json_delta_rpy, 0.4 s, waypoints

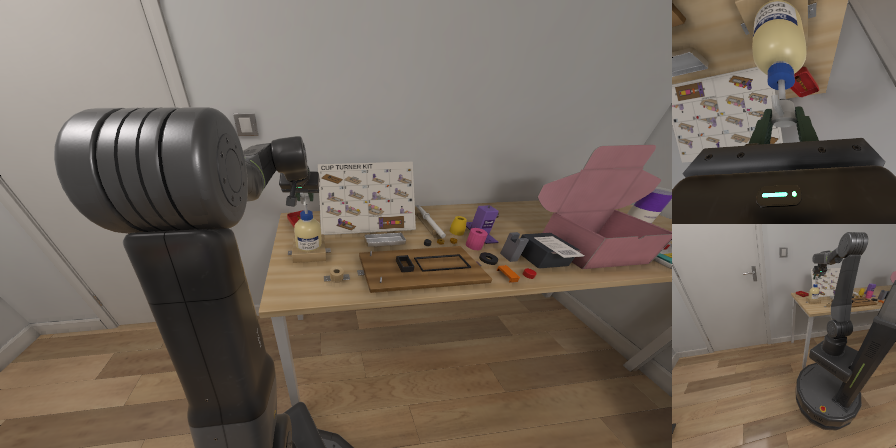R 531 -356 1010, 51 -37 -78, 59 81 0, 32. Head -34 31. Camera -95 -52 1318, 71 -48 -51, -57 -82 0

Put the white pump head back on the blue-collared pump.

{"arm": {"position": {"x": 1.5, "y": -1.9, "z": -1.6}, "rotation": {"roll": 0.0, "pitch": 0.0, "yaw": 0.1}, "grip": 0.00}}
